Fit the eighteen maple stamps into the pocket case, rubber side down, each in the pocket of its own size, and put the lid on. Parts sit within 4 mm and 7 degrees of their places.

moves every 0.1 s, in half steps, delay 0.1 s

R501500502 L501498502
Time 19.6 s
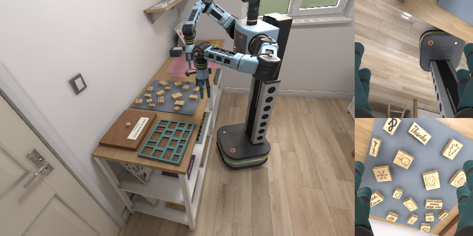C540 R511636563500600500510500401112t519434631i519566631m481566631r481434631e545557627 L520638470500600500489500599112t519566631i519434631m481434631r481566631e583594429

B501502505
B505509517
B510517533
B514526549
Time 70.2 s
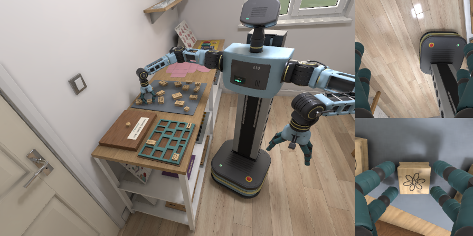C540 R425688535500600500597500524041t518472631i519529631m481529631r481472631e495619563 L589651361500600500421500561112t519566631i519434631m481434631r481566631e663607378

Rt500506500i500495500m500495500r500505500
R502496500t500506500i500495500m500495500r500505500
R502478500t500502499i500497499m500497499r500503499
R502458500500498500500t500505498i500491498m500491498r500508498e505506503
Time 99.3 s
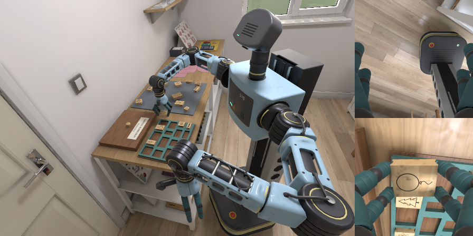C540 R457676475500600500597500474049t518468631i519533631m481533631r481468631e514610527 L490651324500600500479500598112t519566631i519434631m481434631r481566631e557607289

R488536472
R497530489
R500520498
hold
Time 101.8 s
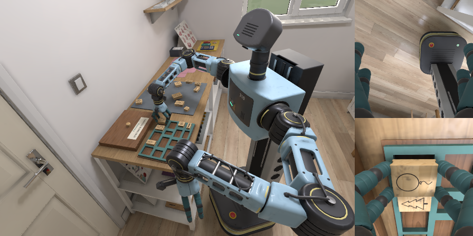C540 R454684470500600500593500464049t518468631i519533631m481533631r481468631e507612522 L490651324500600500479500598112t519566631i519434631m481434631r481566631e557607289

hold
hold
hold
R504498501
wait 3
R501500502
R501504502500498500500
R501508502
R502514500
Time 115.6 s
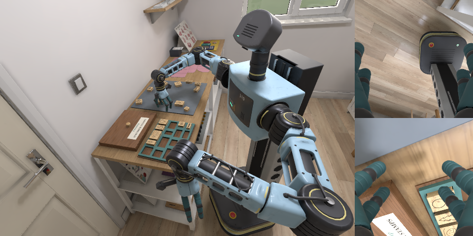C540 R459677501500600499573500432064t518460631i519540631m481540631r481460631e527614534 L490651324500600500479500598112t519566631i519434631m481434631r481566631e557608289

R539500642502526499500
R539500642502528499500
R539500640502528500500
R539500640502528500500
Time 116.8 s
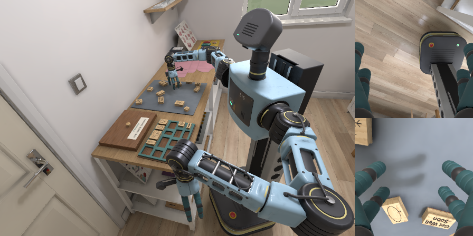C540 R475677565500600499538499407064t518460631i519540631m481540631r481460631e547617539 L490651324500600500479500598112t519566631i519434631m481434631r481566631e557608289

R531500613502522500500
R525502597504518501500
R520506575504514501500
R515512553504510501500
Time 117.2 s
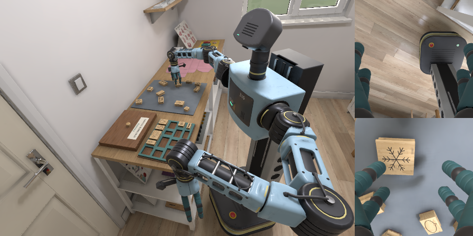C540 R479678583500600498527498404064t518460631i519540631m481540631r481460631e541616538 L490651324500600500479500598112t519566631i519434631m481434631r481566631e557608289

R510512533
hold
hold
hold
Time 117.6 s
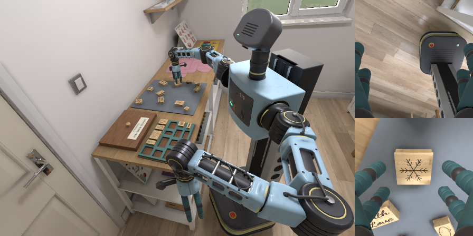C540 R481680588500600499524499403064t518460631i519540631m481540631r481460631e537615537 L490651324500600500479500598112t519566631i519434631m481434631r481566631e557608289

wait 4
R501498496
hold
hold
hold
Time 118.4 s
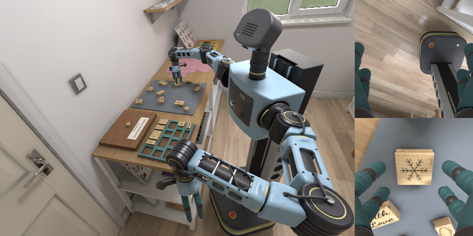C540 R481680588500600500523500403064t518460631i519540631m481540631r481460631e537615537 L490651324500600500479500598112t519566631i519434631m481434631r481566631e557608289

R502508499500502500500
R503520497
R503532497
R502536499500502500500
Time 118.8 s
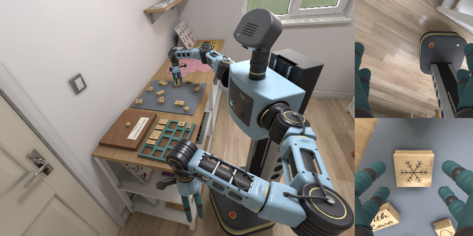C540 R481682588500600500523500403064t518460631i519540631m481540631r481460631e537615537 L490651324500600500479500598112t519566631i519434631m481434631r481566631e557608289

R504532499
R502526499
R502516499
hold
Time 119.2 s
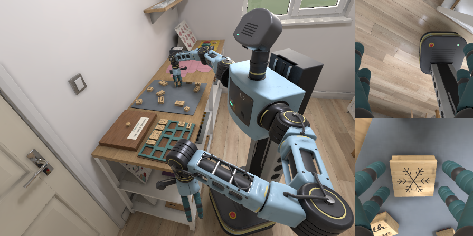C540 R481687588500600500522500402064t518460631i519540631m481540631r481460631e535616537 L490651324500600500479500598112t519566631i519434631m481434631r481566631e557608289

hold
hold
Rt500505500i500495500m500495500r500505500
R500498498
Rt500505500i500495500m500495500r500505500
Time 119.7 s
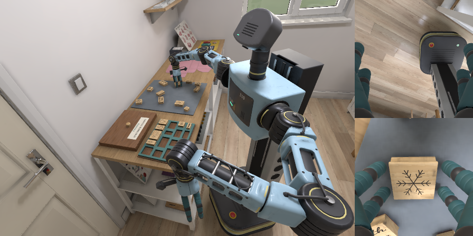C540 R481688588500600500522500402060t518462631i519539631m481539631r481461631e535616537 L490651324500600500479500598112t519566631i519434631m481434631r481566631e557608289

Rt500505500i500495500m500495500r500505500
R502500499t500505500i500495500m500495500r500505500
R502496499t500505500i500495500m500495500r500505500
R502480499t500501500i500499500m500499500r500501500
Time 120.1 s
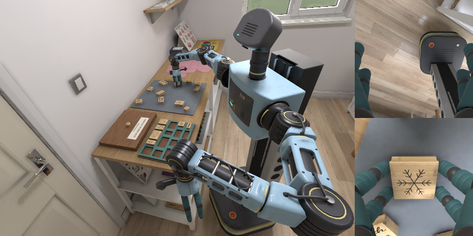C540 R481688588500600500522500402051t518467631i519534631m481534631r481466631e535616537 L490651324500600500479500598112t519566631i519434631m481434631r481566631e557608289

R503460497t500504499i500493499m500493499r500507499
R500438485500496500500t500508499i500487498m500487498r500512498
R496426468500492500500t500510498i500483497m500483497r500516497
R485438436500486500500e544510505
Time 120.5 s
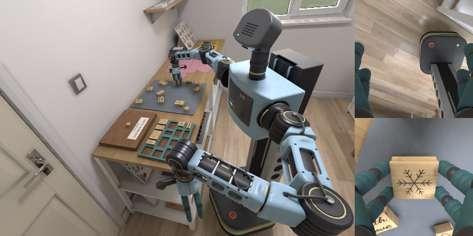C540 R480682587500600500523500403049t518468631i519533631m481533631r481467631e537615537 L490651324500600500479500598112t519566631i519434631m481434631r481566631e557608289

R475458403500482500500
R468480374500480500500i500485497m500485497
R465490361500478500500
R464496355498476500500
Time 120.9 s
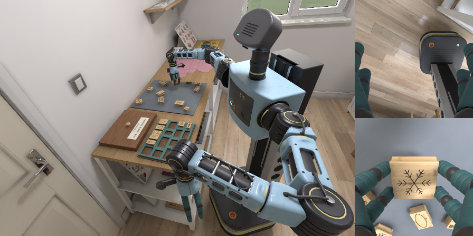C540 R475676570500600501533501406049t518468631i519533631m481533631r481468631e546617539 L490651324500600500479500598112t519566631i519434631m481434631r481566631e557608289

R465496351498476500500
R465498351498476500500
R465498351498476500500
R463500351496476499500
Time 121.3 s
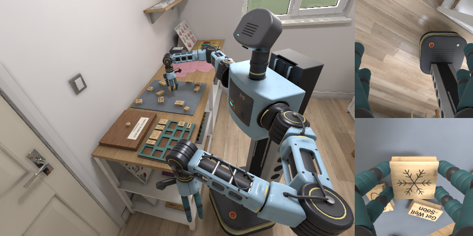C540 R469675547500600502545501411049t518468631i519533631m481533631r481468631e546616539 L490651324500600500479500598112t519566631i519434631m481434631r481566631e557608289

R463500351496476499500
R463500351496476499500
R463498351498476500500
R463498351498478500500
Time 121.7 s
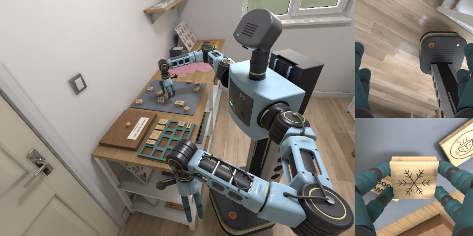C540 R464675527500600501555501416049t518468631i519533631m481533631r481468631e540615538 L490651324500600500479500598112t519566631i519434631m481434631r481566631e557608289

R463498351498478500500
R465500351498476500500
R465500353498476501500e410480463 Le498500501
R465500353498476501500e406480454
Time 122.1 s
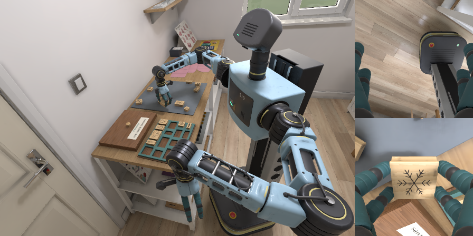C540 R457675500501600501566500425049t518468631i519533631m481533631r481468631e525613533 L490651324500600500479500598112t519566631i519434631m481434631r481566631e557608289

R465498353498476501500e404476447 Le502494500
R465498353498476500500
R462498354498476500500
R462498354498478500500
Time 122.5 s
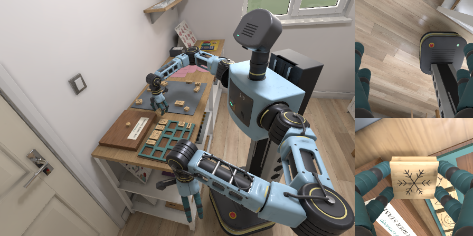C540 R451675477501600501576500434049t518468631i519533631m481533631r481468631e509609524 L490651324500600500480500598112t519566631i519434631m481434631r481566631e557607289

R462498354498478501500
R465498353498478501500
R465498353498476501500
R465498353500476502500
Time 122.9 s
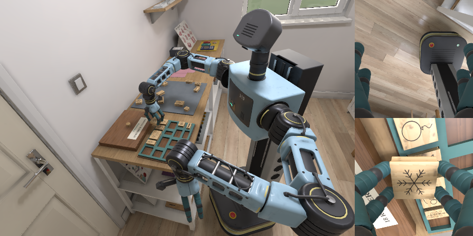C540 R445675457501600500582500443049t518468631i519533631m481533631r481468631e499608513 L490651324500600500480500598112t519566631i519434631m481434631r481566631e558607289

R465500353500476502500e436500377
R464500355498478501500e446500371
R465500359498478501500
R468502372498480501500
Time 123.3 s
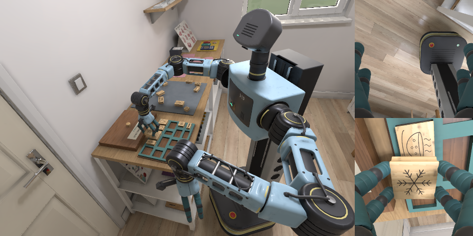C540 R439675434501600501589499454049t518468631i519533631m481533631r481468631e488608494 L490651324500600500479500598112t519566631i519434631m481434631r481566631e558607289

R472506388500482502500
R481520419499486504500
R488534448499488504500
R496536476
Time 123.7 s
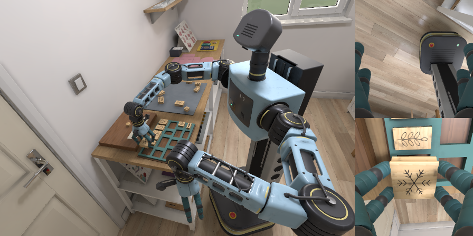C540 R434677416501600501593499462049t518468631i519533631m481533631r481468631e483610475 L490651324500600500479500598112t519566631i519434631m481434631r481566631e558607289

R500530492
R500518500
hold
hold
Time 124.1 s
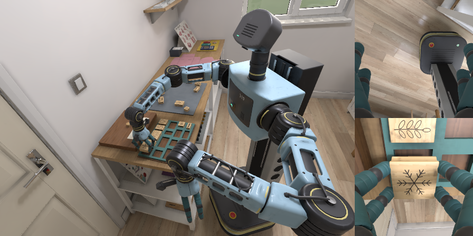C540 R434682414500600500594500465049t518468631i519533631m481533631r481468631e483613472 L490651324500600500480500598112t519566631i519434631m481434631r481566631e558607289

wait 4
R503500505
hold
hold
hold
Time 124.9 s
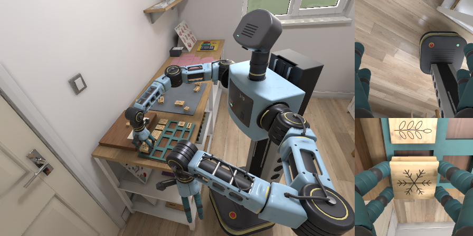C540 R434682414500600500594500465049t518468631i519533631m481533631r481468631e483613472 L490651324500600500479500598112t519566631i519434631m481434631r481566631e558607289

hold
R501506502
R501514502
R501520502
R501522502
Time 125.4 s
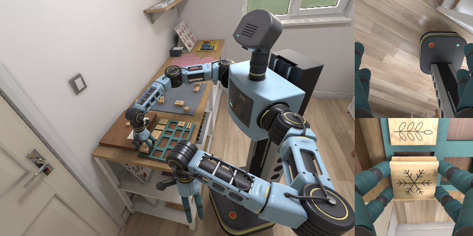C540 R434684415500600500594500465049t518468631i519533631m481533631r481468631e483613472 L490651324500600500479500598112t519566631i519434631m481434631r481566631e558607289

R501522502
R501520502
R501514502
hold
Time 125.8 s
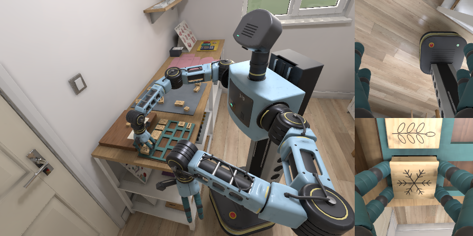C540 R434687415500600500594500465049t518468631i519533631m481533631r481468631e483615471 L490651324500600500480500598112t519566631i519434631m481434631r481566631e558607289

R502502500
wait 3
Rt500507499i500488498m500488498r500511498
Rt500502500i500496500m500496500r500504500
Rt500499500i500501500m500501500r500499500
R503498503t500497500i500503500m500503500r500497500
Rt500495500i500505500m500505500r500495500
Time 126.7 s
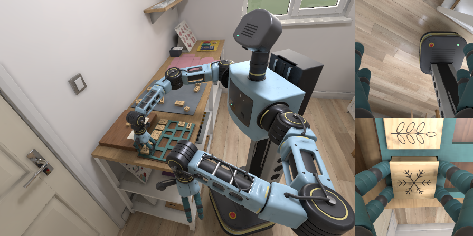C540 R434688414500600500594500465052t518467631i519534631m481534631r481466631e483616471 L490651324500600500479500598112t519566631i519434631m481434631r481566631e558607289

hold
Ri500502500
Ri500501500
R501498502t500499500
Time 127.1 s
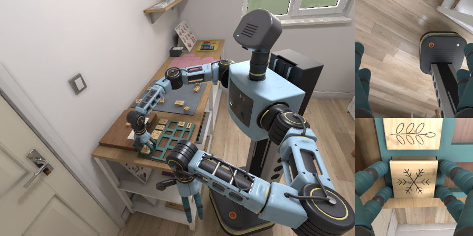C540 R434688415500600500594500465060t518462631i519538631m481538631r481462631e483615471 L490651324500600500479500598112t519566631i519434631m481434631r481566631e558607289

R501494502
R501488502
R503470503500498500500
R504452507
R516442527500492500500
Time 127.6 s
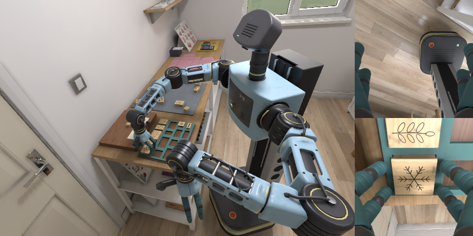C540 R434684415500600500594500465060t518462631i519538631m481538631r481462631e483614472 L490651324500600500479500598112t519566631i519434631m481434631r481566631e558607289

R530444553498484500500
R547460584499478498500
R558476607500474498500
R566490622500470498500
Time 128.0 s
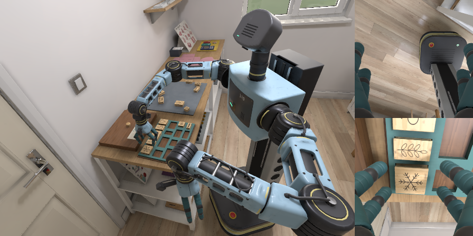C540 R438678423499600500596501473060t518462631i519538631m481538631r481462631e484610481 L490651324500600500479500598112t519566631i519434631m481434631r481566631e558607289

R569498629500470498500
R570500631500468498500
R572500632500470498500
R573500630500470498500e581500613
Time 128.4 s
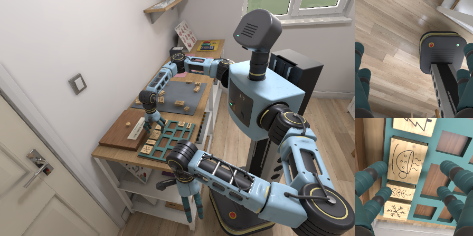C540 R450677445499600499600501492060t518462631i519538631m481538631r481462631e494608508 L490651324500600500479500598112t519566631i519434631m481434631r481566631e558607289

R573500630500470498500e589502605
R571500629500468498500
R573500630503468497500
R573502630503468497500
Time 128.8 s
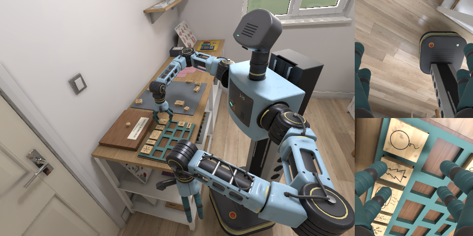C540 R459677463499600499600501506060t518462631i519538631m481538631r481462631e506609521 L490651324500600500479500598112t519566631i519434631m481434631r481566631e558607289

R573502630502470499500
R571500629500470498500
R571500629500470498500
R571500629502470499500
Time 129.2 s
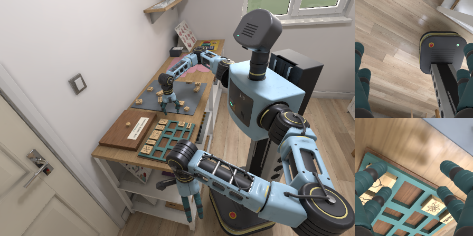C540 R472677487499600499597501525060t518462631i519538631m481539631r481462631e531614536 L490651324500600500479500598112t519566631i519434631m481434631r481566631e558607289

R573502630502468499500
R573500630502468499500
R573500630502470499500e626526501
R573500630502470499500e620526491
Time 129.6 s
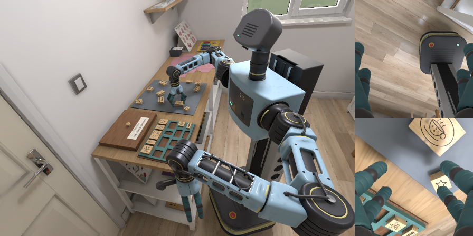C540 R483677507499600499591501541060t518462631i519538631m481539631r481462631e553618539 L490651324500600500479500598112t519566631i519434631m481434631r481566631e557607289

R573500630502470499500e611522485
R573500630502470499500e600516480
R573502630502470499500e586508478
R573500630502468499500e574504477
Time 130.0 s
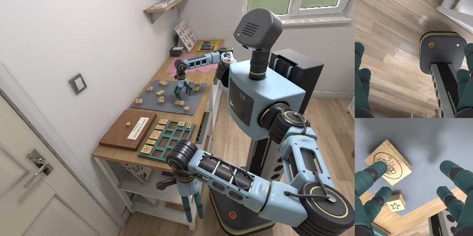C540 R492677525499600499584501554060t518462631i519538631m481539631r481462631e567621537 L490651324500600500479500598112t519566631i519434631m481434631r481566631e557607289

R573500630502468499500e561502478
R573500630502468499500e550502480
R573500630502470499500
R573500630502470500500
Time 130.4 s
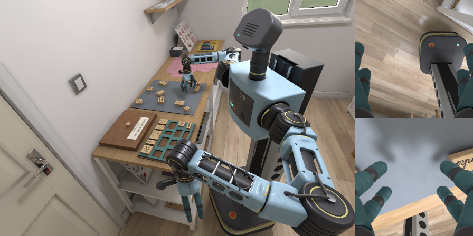C540 R504677548500600499572501569060t518462631i519538631m481539631r481462631e579622533 L490651324500600500479500598112t519566631i519434631m481434631r481566631e557607289

R573498630502470500500
R568498622502472500500e512498495
R564500613502474499500
R556502597502478499500
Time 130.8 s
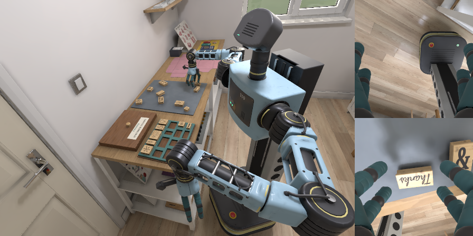C540 R514677565499600499562501579060t518462631i519538631m481539631r481462631e582621531 L490651324500600500479500598112t519566631i519434631m481434631r481566631e557607289

R547506582502480499500
R534510560502486499500
R525514539502490499500
R515512520
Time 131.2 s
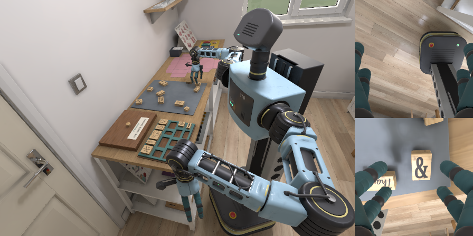C540 R521679579500600499553501585060t518462631i519538631m481539631r481462631e581620532 L490651324500600500479500598112t519566631i519434631m481434631r481566631e557607289

R508506510502498500500
hold
hold
hold
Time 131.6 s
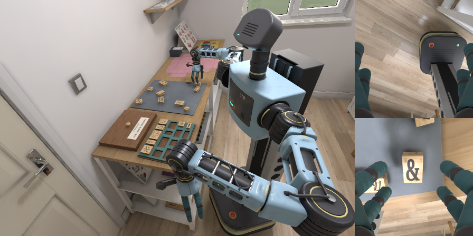C540 R522680580500600500552500585060t518462631i519538631m481539631r481462631e581620532 L490651324500600500479500598112t519566631i519434631m481434631r481566631e557607289

hold
hold
R501498496
hold
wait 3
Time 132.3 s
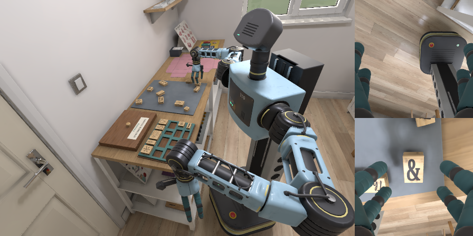C540 R521679580500600500552500585060t518462631i519538631m481539631r481462631e581620532 L490651324500600500479500598112t519566631i519434631m481434631r481566631e557607289

Rt500510500i500490500m500490500r500510500
Rt500504500i500494500m500495500r500505500
Rt500504500i500496500
Rt500505500i500495500m500495500r500505500
Rt500504500i500494499m500494499r500506499
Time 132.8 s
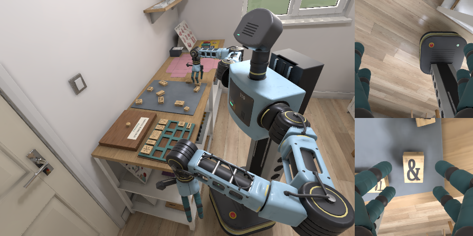C540 R522679580500600500552500585049t518467631i519532631m481533632r481467631e581620532 L490651324500600500479500598112t519566631i519434631m481434631r481566631e557607289

Rt500504500i500496500m500495500r500504500
Rt500503500i500494499m500494499r500506499
Rt500501500i500499500m500499500r500501500
R503506497i500501500r500499500
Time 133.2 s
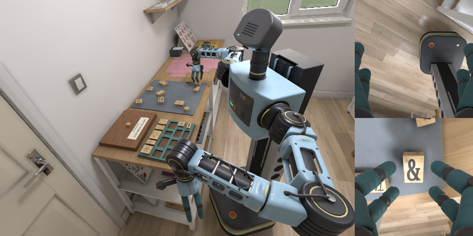C540 R521679580500600500552500585037t518472631i519526631m481527631r481474631e581620532 L490651324500600500479500598112t519566631i519434631m481434631r481566631e557607289

R503518497r500498500
R503530497
R500538498m500501500e499518498
R500536498e499518498
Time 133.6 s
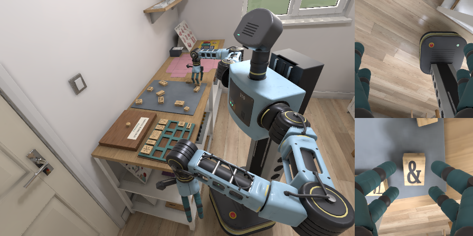C540 R522683579500600500552500585040t518472631i519528631m481527631r481472631e581621532 L490651324500600500479500598112t519566631i519434631m481434631r481566631e557607289

R502532499
R502522499
R502512499
hold
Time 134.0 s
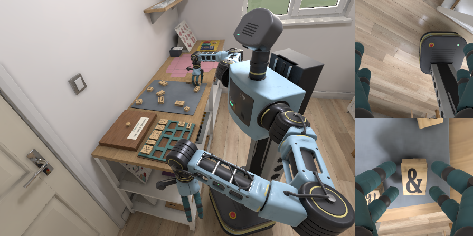C540 R522688579500600500552500585040t518472631i519528631m481528631r481472631e581623532 L490651324500600500479500598112t519566631i519434631m481434631r481566631e557607289

hold
hold
R502500499t500505500i500496500m500495500r500505500
R502502499
Rt500505500i500496500m500495500
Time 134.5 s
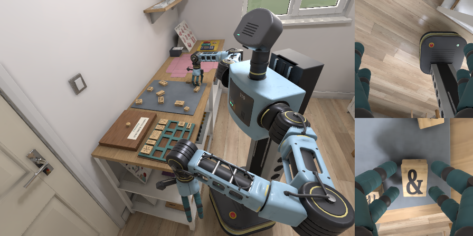C540 R522688579500600500552500585034t518476631i519526631m481525631r481475631e581623532 L490651324500600500479500598112t519566631i519434631m481434631r481566631e557607289

Rt500505500i500496500m500495500r500505500
Rt500505500i500496500m500495500r500505500
R500496500t500505500i500496500m500495500
R500480500t500501499i500498499m500497499r500502499
